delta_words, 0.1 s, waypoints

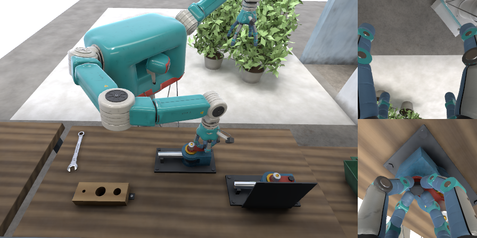R 114 618 474, 0 100 0, -100 0 -4, 17, tips 0 -15 123, 15 0 123, 0 15 123, -15 0 123. L 301 378 921, 0 100 0, -72 0 -70, 126, tips 0 73 123, 73 0 123, 0 -73 123, -73 0 123. Base. Camera 727, 1 70 71, 100 -1 0

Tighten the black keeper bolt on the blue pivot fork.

R up 1 away 1 cw 8 close 16t500503500i497500500m500497500r503500500 L right 0 B500500501
